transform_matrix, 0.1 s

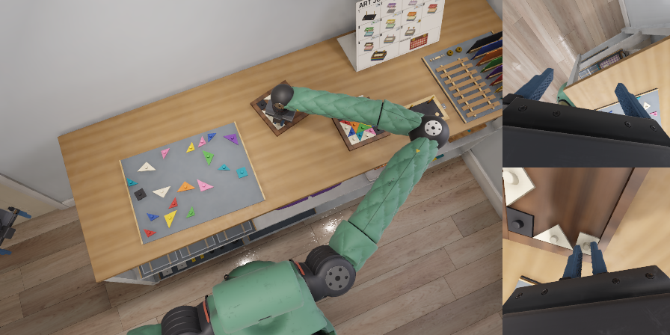R 682 -348 835, 0 0 -100, -69 -73 0, 17. L 559 631 1044, 0 0 -100, 74 -67 0, 110. Camera 102 7 2222, 30 -12 -95, -38 -92 -1
right matrix: 0.728 -0.685 0.000 0.682 -0.685 -0.728 -0.003 -0.348 0.002 0.002 -1.000 0.835; gripper: 0.017
left matrix: 0.671 0.741 0.000 0.559 0.741 -0.671 0.001 0.631 0.001 -0.001 -1.000 1.044; gripper: 0.110

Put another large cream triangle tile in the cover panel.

right matrix: 0.728 -0.685 -0.001 0.683 -0.685 -0.728 -0.003 -0.330 0.001 0.003 -1.000 0.853; gripper: 0.024
left matrix: 0.671 0.741 0.000 0.558 0.741 -0.671 0.000 0.631 0.000 0.000 -1.000 1.045
